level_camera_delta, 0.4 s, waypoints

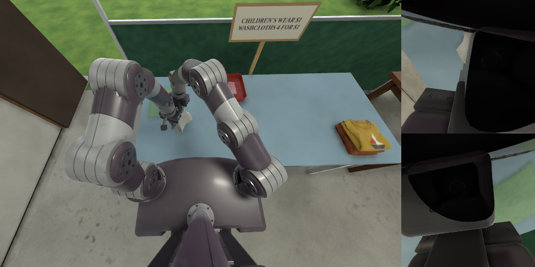R -115 677 465, -5 99 -9, -94 -2 33, 2. L -149 679 377, 1 100 5, 94 1 -34, 2. Base. Camera 836, 0 91 42, 100 0 0

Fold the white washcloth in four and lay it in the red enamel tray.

R520487507501525502498 L503487516502525502498 B500500500
